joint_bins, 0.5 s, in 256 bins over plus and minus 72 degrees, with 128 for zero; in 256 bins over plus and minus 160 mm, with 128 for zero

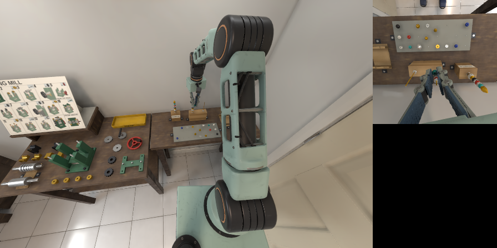R joints -3 40 6 84 -5 55 -10, 593 71 184, 1 0 -100, -34 94 0, 12. Torso joints 414. Base. Camera -5 134 734, 62 -1 -79, -2 -100 0

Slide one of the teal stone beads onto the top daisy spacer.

127 135 128 107 128 142 128 18 128 128 128 128
